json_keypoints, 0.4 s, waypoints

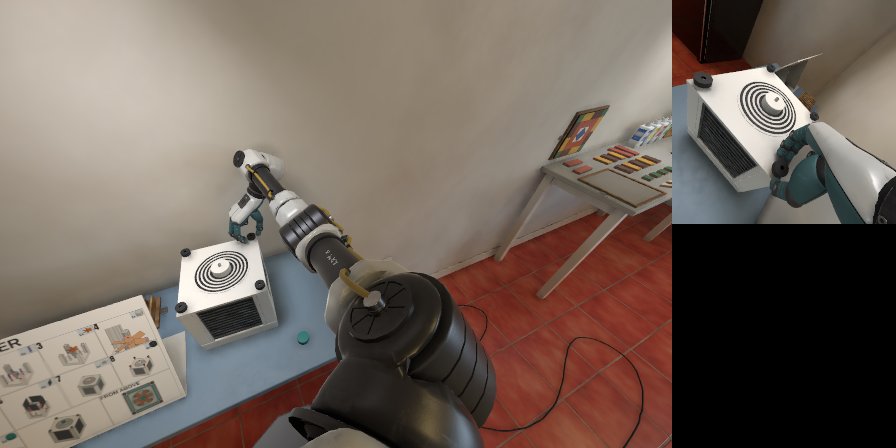R 521 -479 225, 0 0 -100, 46 89 0, 31, tips 15 24 124, 24 70 125, 6 70 125, -10 40 66, -21 39 59. Base. Head -64 42. Camera 29 -81 795, 32 -66 -67, -90 -44 0
{"arm": {"points": [520.7, -479.1, 345.0, 509.1, -501.6, 224.9, 532.7, -456.5, 225.0], "thumb": [14.9, 23.7, 124.0], "index": [23.6, 69.8, 125.3], "middle": [6.1, 69.6, 125.2], "ring": [-9.8, 39.8, 65.9], "little": [-21.1, 39.4, 59.2]}, "base": [0.0, 0.0, 0.000], "head": [-1.115, 0.734]}

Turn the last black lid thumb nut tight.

{"arm": {"points": [520.9, -479.2, 345.1, 511.4, -497.5, 225.1, 530.7, -460.7, 225.1], "thumb": [14.9, 27.7, 124.0], "index": [23.6, 64.8, 125.3], "middle": [6.1, 64.6, 125.2], "ring": [-9.9, 39.7, 65.9], "little": [-20.8, 39.5, 59.3]}, "base": [0.1, -0.2, 0.000], "head": [-1.113, 0.733]}
